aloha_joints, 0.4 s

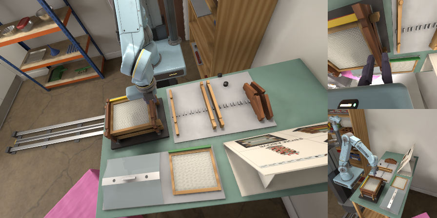R joints -30 19 -30 115 -3 57 -25, 483 40 165, 1 0 -100, -5 100 0, 18. Torso joints 497. Base. Camera 821 139 650, -51 -11 -86, 11 98 -19
[-0.518, 0.336, -0.517, 2.001, -0.047, 0.987, -0.435, 0.25, 0.497, 0.000, 0.000, 0.000]

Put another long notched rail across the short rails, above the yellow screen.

[-0.729, 0.433, -0.486, 1.985, 0.042, 0.912, -0.193, 0.25, 0.498, 0.000, 0.000, 0.000]
